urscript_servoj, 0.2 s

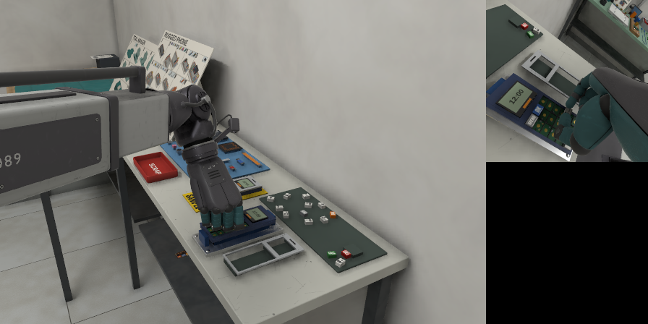R joints -19 81 99 -26 -93 128, 603 99 41, 13 11 -98, -26 -96 -14, 0, tips 18 34 104, 19 59 104, 6 35 83, -8 30 75, -18 31 67. Torso joints 698. Base. Camera 176 -379 479, 63 64 -43, 72 -70 1
servoj([-0.3300, 1.4072, 0.099, -0.4591, -1.6282, 2.2288])
rq_move(255)
set_thumb([0.018, 0.034, 0.104])
set_index([0.019, 0.059, 0.104])
set_middle([0.006, 0.035, 0.083])
set_ring([-0.008, 0.030, 0.075])
set_little([-0.018, 0.031, 0.067])
set_torso([0.698])
set_base([0.000, 0.000, 0.0000])

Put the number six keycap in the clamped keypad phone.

servoj([-0.3566, 1.3902, 0.100, -0.5325, -1.6268, 2.2859])
set_thumb([0.018, 0.036, 0.103])
set_index([0.020, 0.056, 0.102])
set_middle([0.006, 0.034, 0.080])
set_ring([-0.008, 0.029, 0.071])
set_little([-0.017, 0.031, 0.065])
